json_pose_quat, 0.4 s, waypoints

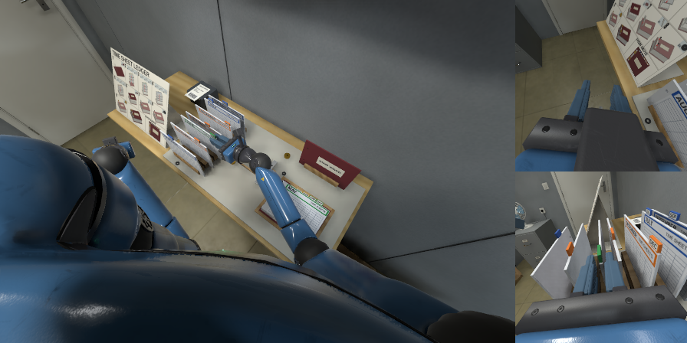R 515 315 154, 37 91 -17, 93 -37 0, 17. L 349 601 204, 47 67 -58, 70 -68 -21, 36. Base. Head 17 60. Camera 94 19 742, 48 14 -86, 29 -96 0
{"right": {"position": [0.515, 0.315, 0.154], "rotation": [0.361, -0.635, -0.427, -0.532], "gripper": 0.017}, "left": {"position": [0.349, 0.601, 0.204], "rotation": [0.264, -0.835, -0.302, -0.377], "gripper": 0.036}, "base": [0.000, 0.000, 0.000], "head": [0.291, 1.041]}

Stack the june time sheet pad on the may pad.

{"right": {"position": [0.517, 0.319, 0.145], "rotation": [0.361, -0.636, -0.428, -0.532]}, "left": {"position": [0.350, 0.601, 0.204]}}
